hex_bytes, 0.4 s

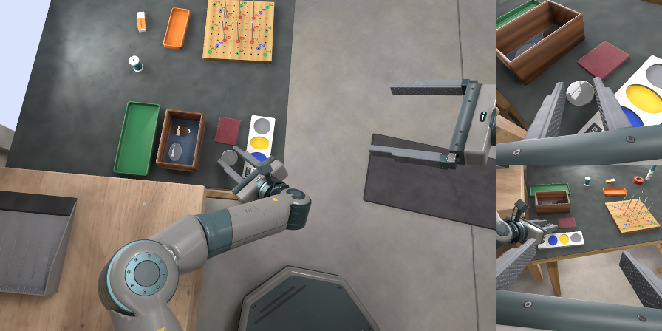R 264 596 236, -75 59 30, 40 4 91, 128. L -50 858 231, -54 59 60, 74 0 67, 43. Camera 875, 0 97 24, 100 0 0

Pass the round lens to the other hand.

84F78D8CF83C7DF80A0609287C874A7B3822923B2D
